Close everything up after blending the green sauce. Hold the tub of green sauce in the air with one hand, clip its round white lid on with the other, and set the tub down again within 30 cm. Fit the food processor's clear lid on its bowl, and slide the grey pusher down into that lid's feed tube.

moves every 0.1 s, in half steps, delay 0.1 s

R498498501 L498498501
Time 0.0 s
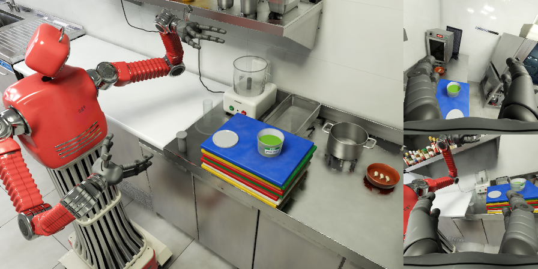C540 R435675444541507591588524459126t518426647i518574647m482574647r482426647e354724414 L504627541577507437439479423126t518574647i518426647m482426647r482574647e457692621

L507512496503500503500t500499500i500501500m500501500r500499500
L522538488510498509500
R500496500 L537562480516498515500
L547576475520498518500
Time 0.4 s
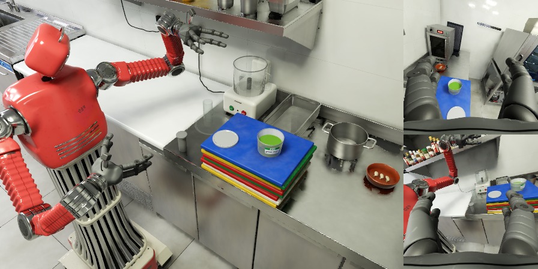C540 R435675444541507591588525459126t518426647i518574647m482574647r482426647e354724414 L507632539577514438441480422126t518573647i518427647m482427647r482573647e457692621

L550586471521498519500e504502495
L550586473521498519500
L552588472523498521500
L552588472523496521500
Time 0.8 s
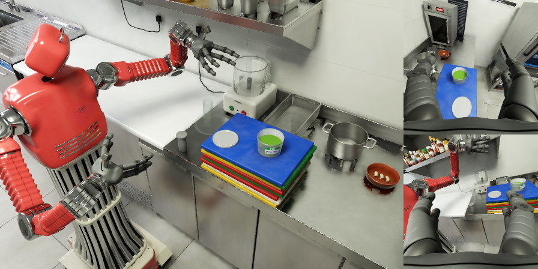C540 R435675444541507591588525459126t518426647i518574647m482574647r482426647e354724414 L518651533575534442444484418126t518573647i518427647m482427647r482573647e457692620

L552588472521496519500
L552588472521498519500
L552588472523498521500
L553588470523498521500
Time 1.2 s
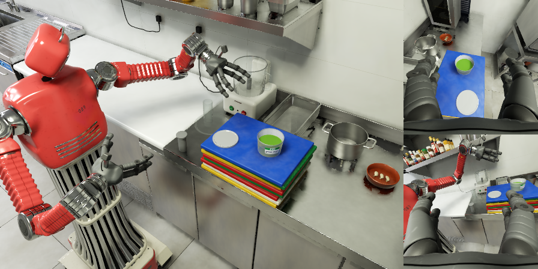C540 R435675444541507591588525459126t518426647i518574647m482574647r482426647e354724414 L530672528569554451448489415126t518573647i518427647m482427647r482573647e462694613

L551586469521496519500e523520436
L548582473520496518500e522518435
L545576476520498517500
L540568479518498516500
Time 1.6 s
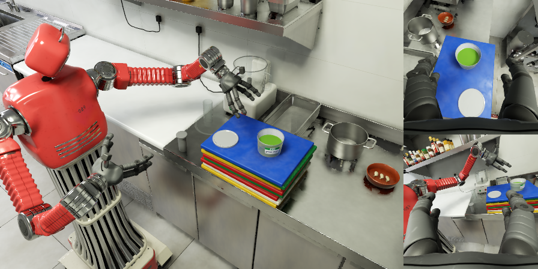C540 R435675444541507591588525459126t518426647i518574647m482574647r482426647e354724414 L540691522560570462451495413126t518573647i518427647m482427647r482573647e467698600

L532552483513498512500
L525540487510498509500
L514524494507498504500
L503508497
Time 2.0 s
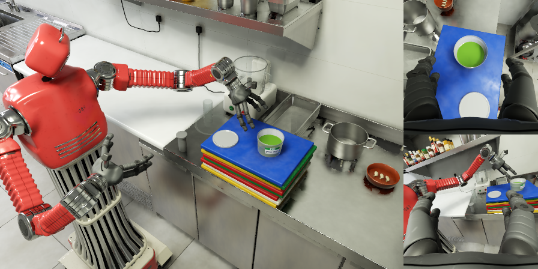C540 R435675444541507591588525459126t518426647i518574647m482574647r482426647e354724414 L547702518554579470452499412126t518573647i518427647m482427647r482573647e470698590

hold
L498496501
hold
hold
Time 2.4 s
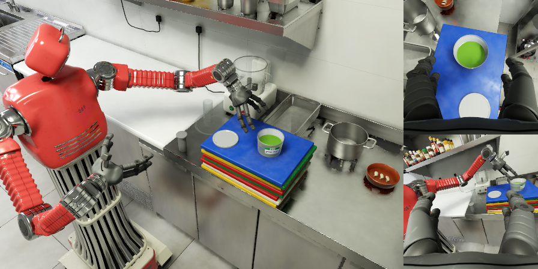C540 R435675444541507591588525459126t518426647i518574647m482574647r482426647e354724414 L547703518554579471452500412126t518573647i518427647m482427647r482573647e470698589

hold
L497494503
L497492503
hold
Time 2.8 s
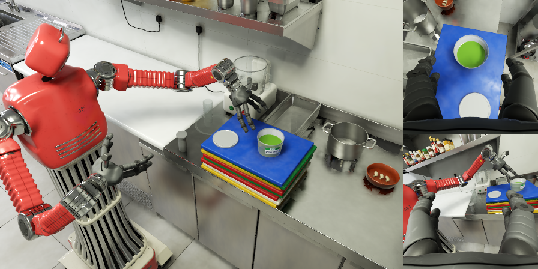C540 R435675444541507591588525459126t518426647i518574647m482574647r482426647e354724414 L547703518554579471453500412126t518573647i518427647m482427647r482573647e470698589

L499496502
hold
L502502501t500498500i500502500m500502500r500498500
L512520493t500496501i500505502m500505502r500495502
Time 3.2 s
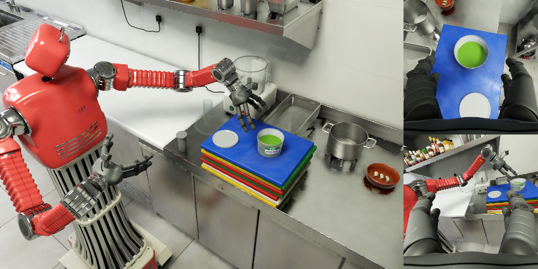C540 R435675444541507591588525459126t518426647i518574647m482574647r482426647e354724414 L548703518554579471453500412126t518573647i518427647m482427647r482573647e470698589

L526542485t500487504i500519505m500519505r500481505
L537556480t500499500i500502500m500502500r500498500
L540560479t500494501i500511502m500511502r500489502
L535552481t500505498i500492497m500492497r500508497
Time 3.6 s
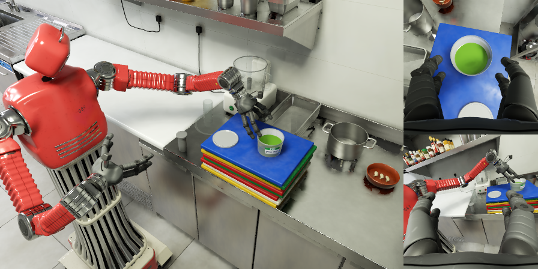C540 R435675444541507591588525459126t518426647i518574647m482574647r482426647e354724414 L554712515554579471452500412113t518566648i518437649m482437649r482563649e470700586

L528544483
L523534486t500505498
L517524491
L509510497i500498499m500498499r500502499
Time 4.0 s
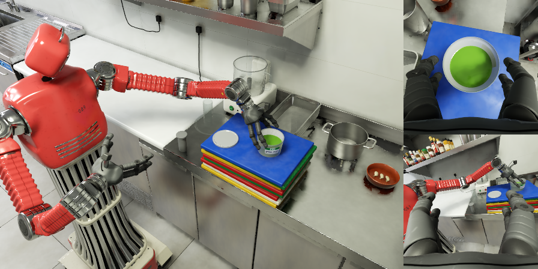C540 R435675444541507591588525459126t518426647i518574647m482574647r482426647e354724414 L560722511554579471452500412122t518569647i518431647m482431647r482569647e470702580

hold
hold
hold
Lt500497500i500502500m500502500r500498500
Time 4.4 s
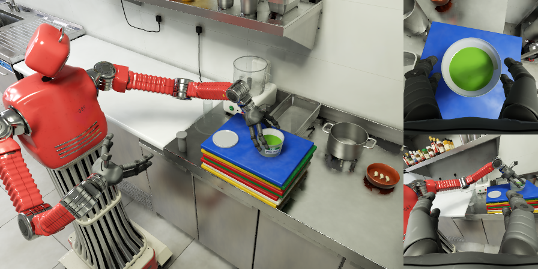C540 R435675444541507591588525459126t518426647i518574647m482574647r482426647e354724414 L561723511554579471453500412124t518570646i518430646m482430646r482570646e470703579

Lt500493500i500506500m500506500r500494500
Lt500491500i500509500m500509500r500491500
Lt500490500i500510500m500510500r500490500
Lt500496500i500510500m500510500r500490500
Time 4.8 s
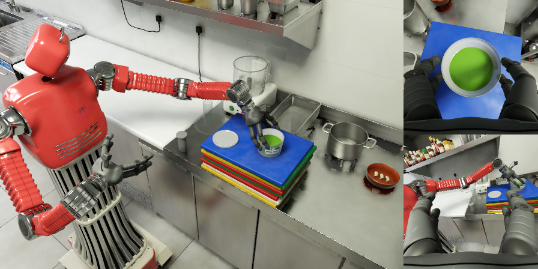C540 R435675444541507591588525459126t518426647i518574647m482574647r482426647e354724414 L561723511554579471453500412108t518562646i518438647m482438647r482562647e470703579

Lt500507500i500501500m500510500r500489500
Li500499500m500511500r500489500
Lt500495501i500511501m500508501r500491501
Lt500480502i500528501m500524500r500476500
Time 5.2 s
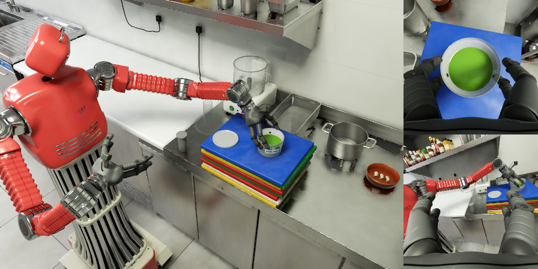C540 R435675444541507591588525459126t518426647i518574647m482574647r482426647e354724414 L561723511554579471453500412111t518566647i518439646m482446646r482555646e470703579

Lt500470501i500542497m500538496r500461496
Lt500472500i500544496m500540495r500457495
Li500543496
hold
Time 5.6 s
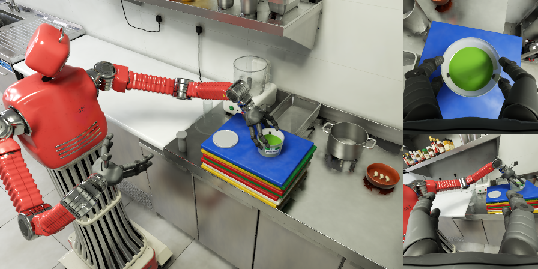C540 R435675444541507591588525459126t518426647i518574647m482574647r482426647e354724414 L561723511554579471453500412101t519560647i518443647m482448647r482554647e470703579

hold
R499500504 L496494501
R505510510499506498500t500501500i500499500m500499500r500501500 L482484497
R513522519497512497500t500508503i500489504m500489504r500511504 L463474491498502499500e497508510
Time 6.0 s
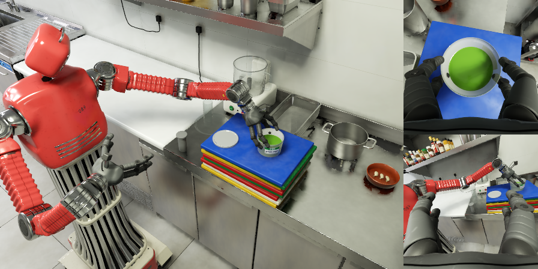C540 R435675444541507591588524459126t518426647i518574647m482574647r482426647e354724414 L560723511554579471453500412101t519560647i518443647m482448647r482554647e470703579

R520536529495516496500t500501500i500499500m500499500r500501500 L442466485
R526546537493520494500t500503501i500495502m500495502r500505502 L425464479500504500500
R531554543493524494500t500511502i500483503m500483503r500517503 L413472476500508500500
R533554541493526494500t500499499i500502499m500502499r500498499 L411486475500510500500
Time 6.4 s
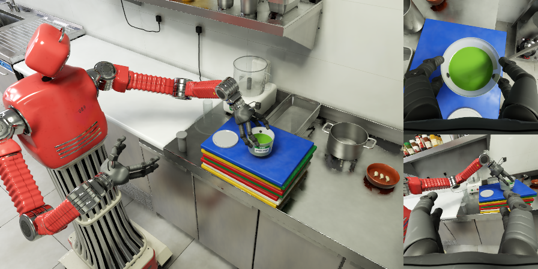C540 R441684450553509585582520447121t518431648i518568649m482568649r482432649e351731418 L548717506554579469450500413101t519560647i518443647m482448647r482554647e469704582

R533556541493526494500t500505501i500493501m500493501r500507501 L409492475500510500500
R535558544493526494500t500493497i500511496m500511496r500489496 L408492474500510500500
R535558544493526494500t500495498 L406492474499512502500e491518508
R535556544493526494500 L406494474499512502500
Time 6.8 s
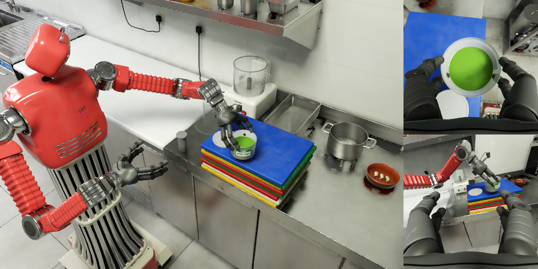C540 R450697459568510573571514431117t518432648i518565649m482565649r482435649e347741426 L529716501551578465444500417101t519560647i518443647m482448647r482554647e468707587

R533556541493526494500 L410492473500512500500
R535556544492524493500 L410492473500512500500
R533554543492524493500 L410492473499512502500
R532552541493524494500 L411494475499510502500
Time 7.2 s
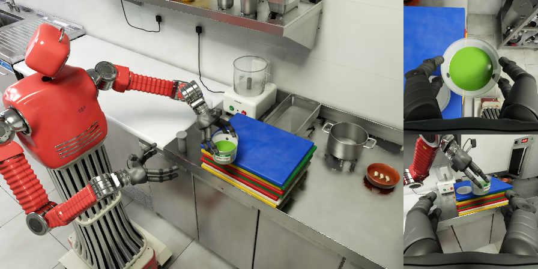C540 R458710467580510559558506419126t518429646i518571647m482571647r482429647e343749436 L510716495548579461437500422101t519560647i518443647m482448647r482554647e466710587

R529548536495522496500 L419494478500510500500
R526542531495520496500 L429494479500508500500
R521532527495516496500 L441494482500506500500
R515524521497512497500 L456494487500506500500
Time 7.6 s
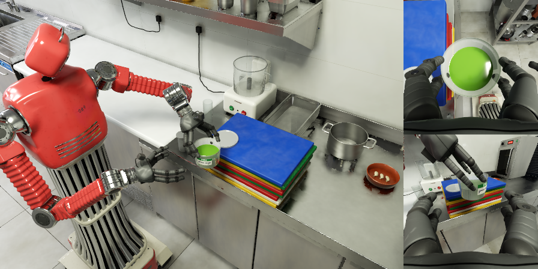C540 R465720474589509545545501411126t518429646i518571647m482571647r482429647e342755448 L493715489545579458432500426101t519560647i518443647m482448647r482554647e466712584

R507512511 L476494495
L490496499
hold
R498496501
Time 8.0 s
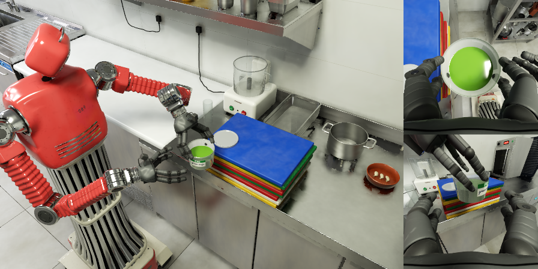C540 R466722476591509542542500409126t518429646i518571647m482571647r482429647e341757453 L489715488545579457431500428101t519560647i518443647m482448647r482554647e466712582

hold
hold
R498496501
R497494503
hold
